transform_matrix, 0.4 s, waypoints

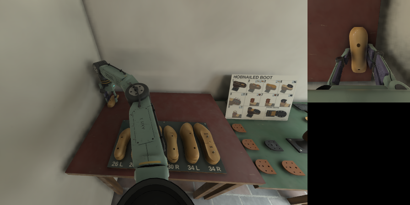R 829 335 860, 0 0 -100, 3 100 0, 45. Base. Camera 240 3 1351, 76 3 -65, 4 -100 0
matrix: -1.000 0.030 0.001 0.829 0.030 1.000 0.000 0.335 -0.001 0.000 -1.000 0.860; gripper: 0.045
base: 0.000 0.000 0.000

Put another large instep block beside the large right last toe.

matrix: -0.999 0.038 0.000 0.829 0.038 0.999 0.000 0.335 0.000 0.000 -1.000 0.867; gripper: 0.036
